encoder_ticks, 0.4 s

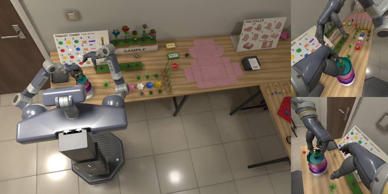R joints 18 51 -23 89 60 -105 -3, 498 -78 299, -26 27 -93, 71 70 0, 94, tips 15 -7 124, 21 101 125, 4 101 125, -12 102 122, -28 101 104. L joints 35 58 -64 102 76 -77 18, 432 1 264, -30 -30 -91, -71 71 0, 10, tips 16 -29 124, 15 -63 125, 6 -44 68, -10 -41 60, -22 -40 54. Torso joints 592. Base. Camera -386 -211 1685, 38 -15 -91, -17 -98 8
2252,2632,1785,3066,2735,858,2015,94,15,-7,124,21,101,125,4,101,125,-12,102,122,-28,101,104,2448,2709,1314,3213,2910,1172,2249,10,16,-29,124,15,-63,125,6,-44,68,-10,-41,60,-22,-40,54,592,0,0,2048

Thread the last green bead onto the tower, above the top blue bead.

2252,2633,1785,3066,2735,858,2016,94,15,-7,124,21,101,125,4,102,125,-12,101,122,-28,101,105,2454,2707,1300,3211,2908,1184,2245,0,16,-33,123,16,-59,124,6,-44,68,-11,-42,60,-21,-40,55,592,0,0,2048
